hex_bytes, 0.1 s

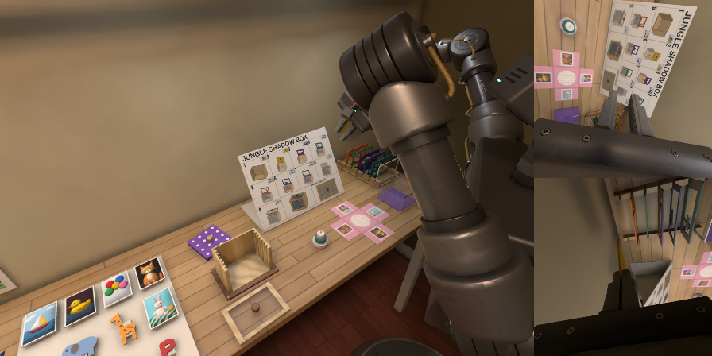R 419 424 1178, -36 93 2, 53 23 -82, 1. L 201 331 724, -28 85 44, -46 -52 72, 18. Base. Camera 721, -3 55 84, 100 5 0

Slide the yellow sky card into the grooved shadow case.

71285676C8718057DDFEC7F6803821800800800D51800800800
